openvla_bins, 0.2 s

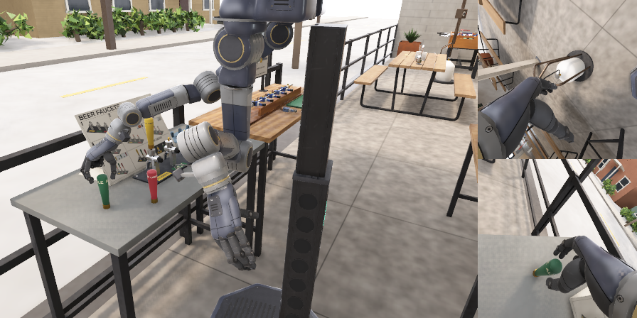R -466 62 1182, -3 91 42, -93 13 -34, 52, tips 15 13 125, 24 80 126, 6 81 125, -10 41 65, -22 39 59. L 21 173 749, 67 55 50, 23 -80 56, 96, tips 15 12 123, 21 -106 124, 4 -106 125, -13 -107 122, -28 -104 102. Base. Camera 682, 3 -91 -42

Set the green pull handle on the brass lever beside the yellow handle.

128 130 129 128 128 128 139 128 128 128 128 128 128 128 128 128 128 128 128 128 128 128 128 128 128 128 128 128 255 128 128 128 128 128 128 128 128 128 128 128 128 128 128 128 128 128 128
